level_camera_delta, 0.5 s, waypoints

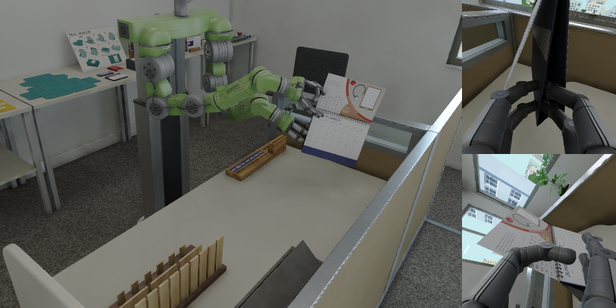R 375 500 1389, 97 24 2, -20 84 -51, 30, tips 18 29 100, 18 74 147, -18 74 146, -18 -16 147. L 356 698 1435, 85 42 -32, -31 -9 -95, 0, tips 18 6 145, 18 -5 144, -18 -6 144, -18 4 146. Base. Camera 939, 2 48 88, 100 -4 0

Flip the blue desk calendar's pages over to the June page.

R492537459515489490501t500500502i500500499m500500500r500499499 L500500500500500499500t500471479i499527485m499532480r499463472 B500500500
